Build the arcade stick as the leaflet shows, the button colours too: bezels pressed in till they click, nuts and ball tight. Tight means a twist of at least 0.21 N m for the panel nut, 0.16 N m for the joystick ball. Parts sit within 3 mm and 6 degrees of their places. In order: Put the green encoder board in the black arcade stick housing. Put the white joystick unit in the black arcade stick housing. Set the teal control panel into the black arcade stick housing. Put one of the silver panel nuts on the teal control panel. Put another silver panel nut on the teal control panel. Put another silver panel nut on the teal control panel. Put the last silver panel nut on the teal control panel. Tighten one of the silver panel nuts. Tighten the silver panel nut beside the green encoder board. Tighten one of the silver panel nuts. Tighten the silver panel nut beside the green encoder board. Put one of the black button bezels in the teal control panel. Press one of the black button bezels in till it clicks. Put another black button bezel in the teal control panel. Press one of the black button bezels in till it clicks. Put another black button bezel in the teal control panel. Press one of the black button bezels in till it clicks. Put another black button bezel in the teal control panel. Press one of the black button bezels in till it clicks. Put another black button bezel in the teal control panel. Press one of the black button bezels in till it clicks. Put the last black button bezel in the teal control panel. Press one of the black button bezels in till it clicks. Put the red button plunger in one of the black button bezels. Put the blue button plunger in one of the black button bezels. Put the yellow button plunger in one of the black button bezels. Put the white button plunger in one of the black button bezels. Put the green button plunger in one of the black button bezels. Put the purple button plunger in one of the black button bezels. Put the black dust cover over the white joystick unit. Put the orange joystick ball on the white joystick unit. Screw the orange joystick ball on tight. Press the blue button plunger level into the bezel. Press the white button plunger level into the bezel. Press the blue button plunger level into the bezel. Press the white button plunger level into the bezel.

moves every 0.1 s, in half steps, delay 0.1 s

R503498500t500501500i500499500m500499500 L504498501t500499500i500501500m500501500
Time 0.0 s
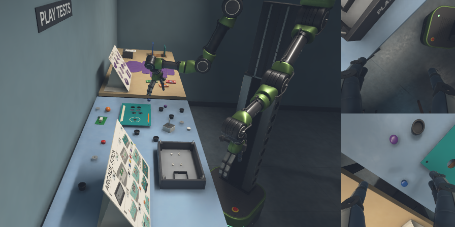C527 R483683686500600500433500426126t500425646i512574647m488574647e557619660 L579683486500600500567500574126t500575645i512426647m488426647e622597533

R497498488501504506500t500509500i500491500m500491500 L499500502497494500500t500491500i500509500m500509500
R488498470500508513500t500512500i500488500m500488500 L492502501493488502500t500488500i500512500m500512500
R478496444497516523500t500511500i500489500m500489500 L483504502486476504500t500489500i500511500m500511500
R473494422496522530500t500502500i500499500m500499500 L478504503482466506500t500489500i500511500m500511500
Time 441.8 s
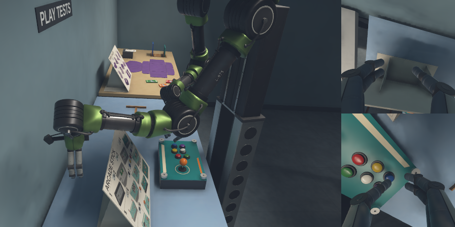C527 R511679529486598510418483555027t500477646i512522647m488521647e545604608 L431644420500600501477499597060t500539645i512462646m488463646e512602440

R506522505
R505518504
R503514502
R501508498
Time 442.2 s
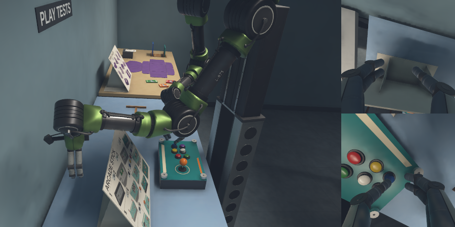C527 R512682529486598510418483555027t500477646i512522647m488521647e545604608 L431644420500600501477499597060t500539645i512462646m488463646e512602440

R502506497
R501508496
hold
R500508497
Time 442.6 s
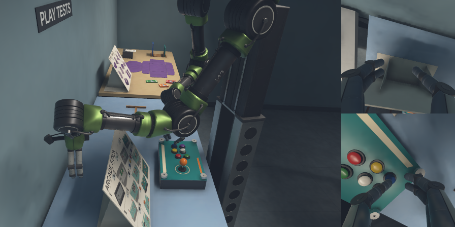C527 R512683529486599510418483555025t500479645i512522647m488521647e544605608 L431644420500600501477499597060t500539645i512462646m488463646e512602440

hold
Rt500497501
hold
Rt500496502
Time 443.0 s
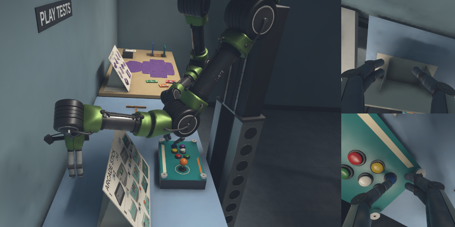C527 R512684529486599510418483555027t500478645i512522647m488521647e544605607 L431644420500600501477499597060t500539645i512462646m488463646e512602440

Rt500498501
hold
Rt500499500
hold
R502500501
R502494501
R503486500
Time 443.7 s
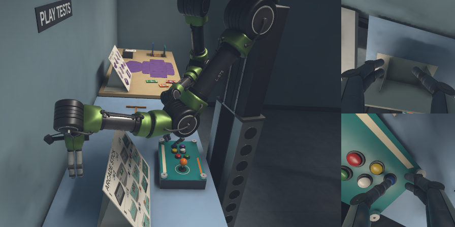C527 R512684529486599510418483555027t500477645i512522647m488521647e544605607 L431644420500600501477499597060t500539645i512462646m488463646e512602440

R505478497
R513476490t500501500
R526482480
R539490467
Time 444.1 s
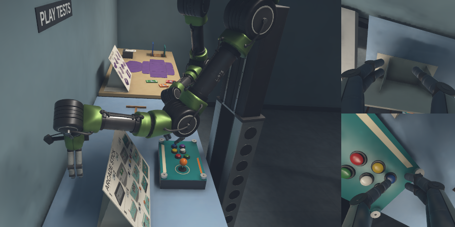C527 R513680528486599510418483555028t500477646i512522647m488521647e542605609 L431644420500600501477499597060t500539645i512462646m488463646e512602440

R547498461
R547500461
R541504468
R530506478
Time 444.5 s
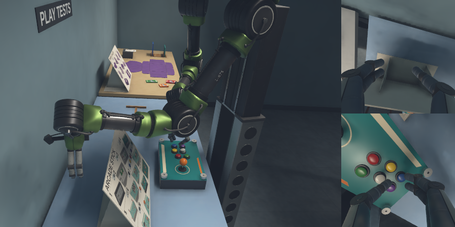C527 R519680522485598510418482555027t500478646i512522647m488521647e531607608 L431644420500600501477499597060t500539645i512462646m488463646e512602440

R517508488
R508510496
R504510498
R503510500
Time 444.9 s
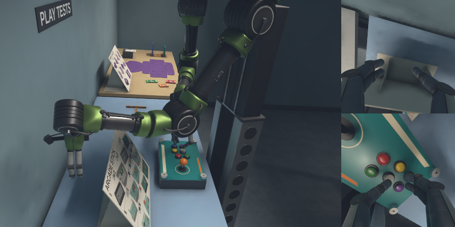C527 R522681520486598510418483555027t500478646i512522647m488521647e529607607 L431644420500600501477499597060t500539645i512462646m488463646e512602440

R503510500
R506508499
R506508499
R506510499
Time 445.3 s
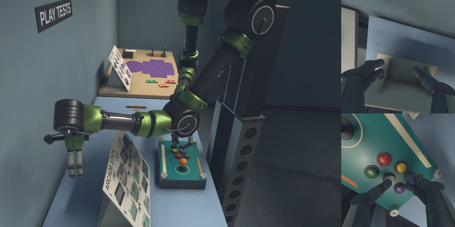C527 R522683519486599510418483555026t500479645i512522647m488521647e529607607 L431644420500600501477499597060t500539645i512462646m488463646e512602440

Rt500498501
Rt500496501
hold
Rt500494502
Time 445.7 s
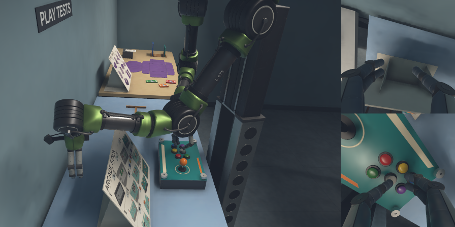C527 R523683519486599509418483555023t500481644i512522647m488521647e529607607 L431644420500600501477499597060t500539645i512462646m488463646e512602440

hold
Rt500498501
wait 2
R502500501i500501500m500501500
R502490501t500489500i500509500m500510500
R502478501t500480499i500515500m500516500
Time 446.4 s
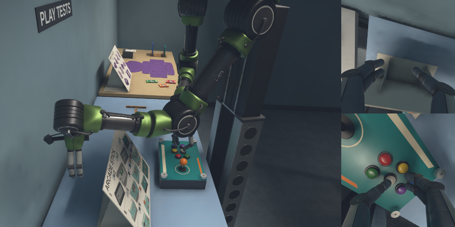C527 R523684519486599510418483555028t500477646i512522647m488522647e529607607 L431644420500600501477499597060t500539645i512462646m488463646e512602440

R502458501t500483499i500514500
R502440504t500493500
R503414510
R503392518t500502500
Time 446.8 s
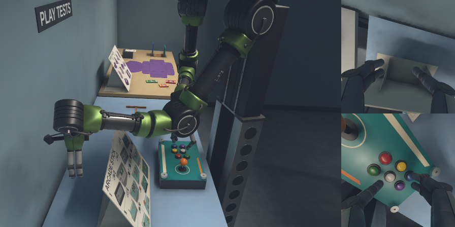C527 R523677519486599510418483555059t500460645i512536647m488536647e529607609 L431644420500600501477499597060t500539645i512462646m488463646e512602440

R503378528
R503380531t500501500
R503398531
R503424525
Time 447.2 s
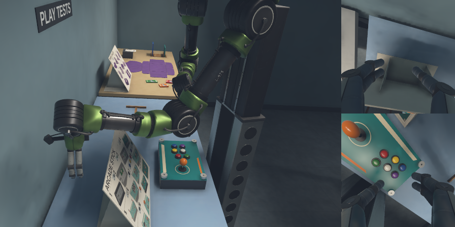C527 R523658523486599509418483555058t500462645i512537647m488537647e530604614 L431644420500600501477499597060t500539645i512462646m488463646e512602440

R503454515
hold
R503492502
hold
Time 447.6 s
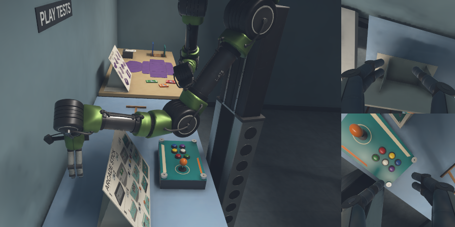C527 R523650526486599510418483555058t500462646i512537647m488537647e530603615 L431644420500600501477499597060t500539645i512462646m488463646e512602440

hold
hold
hold
hold
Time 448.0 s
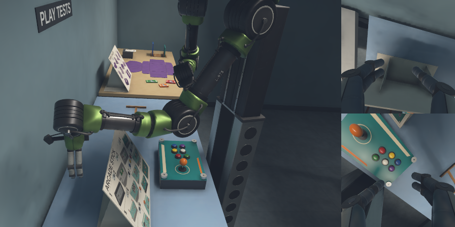C527 R523650526486599510418483555058t500462646i512537647m488537647e530603615 L431644420500600501477499597060t500539645i512462646m488463646e512602440

hold
hold
hold
hold
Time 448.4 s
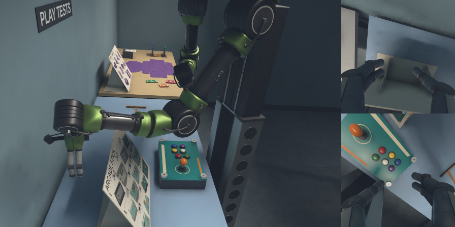C527 R523650526486599510418483555058t500462646i512537647m488537647e530603615 L431644420500600501477499597060t500539645i512462646m488463646e512602440

done
